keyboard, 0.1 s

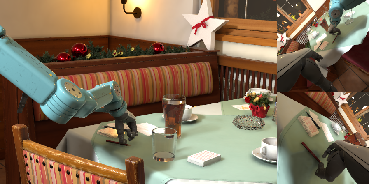R -24 498 1507, 15 99 -9, 50 0 86, 9, tips 17 30 107, 18 64 108, 7 43 73. L -338 379 1505, -4 100 -2, -79 -4 -61, 96, tips 15 12 123, 21 -106 124, 4 -106 125. Camera 508, 0 21 98, 100 -2 0

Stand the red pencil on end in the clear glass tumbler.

R> f3
